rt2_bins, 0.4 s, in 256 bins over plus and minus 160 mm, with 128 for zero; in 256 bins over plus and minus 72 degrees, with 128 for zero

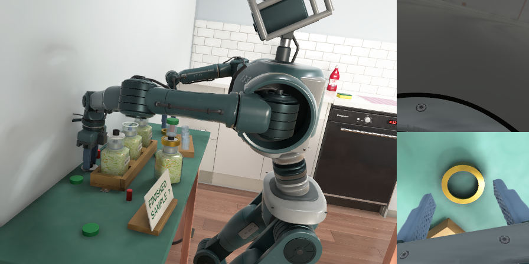R 421 -456 49, 0 0 -100, -27 -96 0, 74. L 575 15 23, 7 0 -100, -1 -100 0, 33. Base. Camera 145 936 485, 9 -95 -31, -98 -13 11

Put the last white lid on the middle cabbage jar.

0 128 128 128 128 128 128 84 128 128 128 128 128 128 222 128 128 128
